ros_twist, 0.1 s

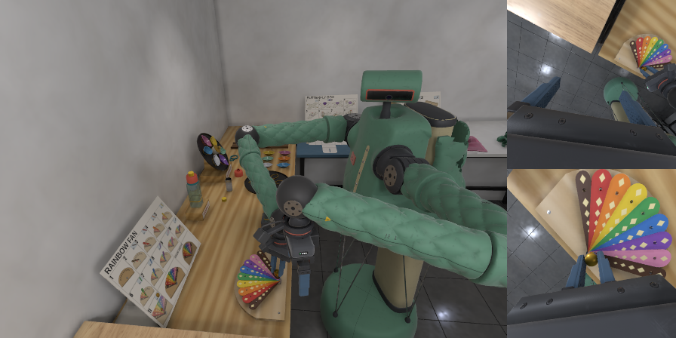R 569 330 72, 15 17 -97, 75 -66 1, 22. L 556 616 382, 0 0 -100, 0 -100 0, 110. Base. Camera 668 1114 934, -5 -88 -47, -99 9 -7

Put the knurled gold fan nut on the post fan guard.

right_twist: {linear: {x: -0.002, y: 0.001, z: -0.018}, angular: {x: 0.00, y: 0.00, z: 0.00}}
right_gripper: {position: 0.012}
left_twist: {linear: {x: 0.000, y: 0.000, z: 0.000}, angular: {x: 0.00, y: 0.00, z: 0.00}}
left_gripper: {position: 0.110}
cmd_vel: {linear: {x: 0.000, y: 0.000}, angular: {z: 0.00}}
